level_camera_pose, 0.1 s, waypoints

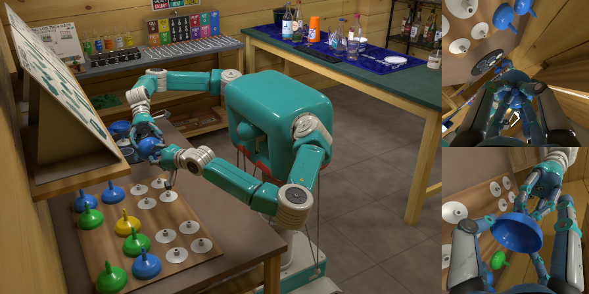R -275 656 1163, 22 52 -82, -74 -46 -49, 75, tips 0 -47 123, 85 0 117, 0 41 123, -85 0 117. L -245 661 1117, -74 27 62, -64 2 -77, 10, tips 0 12 123, 13 0 122, 0 -12 123, -11 0 123. Base. Camera 871, -2 49 87, 100 5 0
R431664541522552418426454451075t500500500i500500500m500500500r500500500 L439665529426527562436502423010t500500500i500500500m500500500r500500500 B500500500

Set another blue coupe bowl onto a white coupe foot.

R431664541521552417426454452060t500508499i496500502m500486497r508500504 L438666529426527562436502423014t500502500i502500500m500498500r498500500 B499500500
